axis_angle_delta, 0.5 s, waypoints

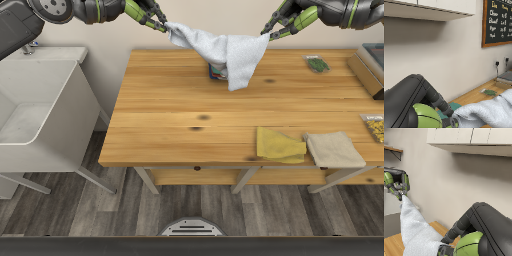R 523 -179 1197, 7 65 -76, 79 43 44, 0, tips 15 38 125, 16 53 126, 6 45 63, -10 43 56, -22 42 51. L 568 71 1195, 3 -73 -69, -85 34 -40, 0, tips 15 -39 125, 16 -53 126, 7 -45 63, -10 -43 56, -22 -42 51. Base. Head 0 56. Camera 107 0 1426, 55 0 -83, 0 -100 0

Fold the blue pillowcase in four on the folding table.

right position: -1.0 0.5 -3.5; rotation: 0.25 0.72 0.65 5.0; gripper: 0.0; thumb: 0.2 2.0 -0.8; index: 0.4 -2.2 -0.9; middle: 0.0 0.0 0.0; ring: 0.0 0.0 0.0; little: 0.0 0.0 0.0
left position: -1.0 0.0 7.0; rotation: 0.57 -0.82 0.06 14.4; thumb: 0.2 -2.2 -0.9; index: 0.4 2.0 -0.9; middle: 0.0 0.1 0.1; ring: 0.0 0.0 0.0; little: 0.1 0.1 0.1
base: 0.0 0.0 0.0
head: 0.8 0.0
